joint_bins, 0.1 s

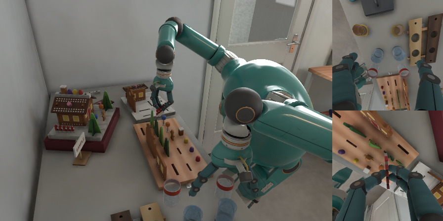R joints 145 49 -96 103 117 -80 118, 451 -24 138, 4 -3 -100, 77 -64 5, 1, tips 0 -11 145, 12 8 146, -12 8 146. L joints 142 118 -93 104 -73 109 13, 377 492 194, 1 0 -100, 100 -7 1, 126, tips 0 75 145, 12 -74 147, -12 -74 147. Torso joints 378. Base. Camera 593 865 652, -16 -85 -51, -99 17 3

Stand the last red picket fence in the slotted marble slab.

127 138 126 130 127 127 134 0 128 128 128 128 128 128 128 128 128 128 128 128 128 128 128 128 255 128 128 128 128 128 128 128 128 128 128 128 128 128
